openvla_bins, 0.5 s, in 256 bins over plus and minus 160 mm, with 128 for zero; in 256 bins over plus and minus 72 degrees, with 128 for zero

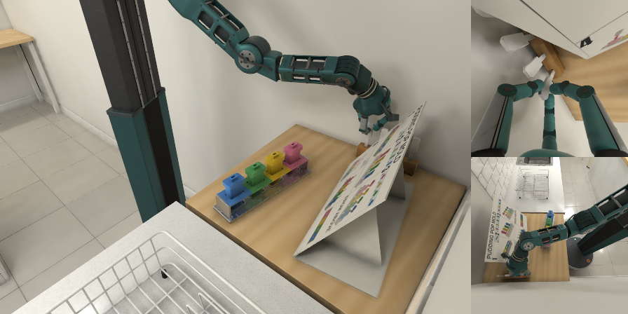R 419 -92 983, 26 60 76, -96 6 28, 14, tips 0 -19 152, 8 4 147, -15 9 152. Base. Camera 1549, -5 -81 -59

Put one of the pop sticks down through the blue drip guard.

109 96 95 113 113 103 0 128 128 128 128 128 128 128 128 128 128 128 128
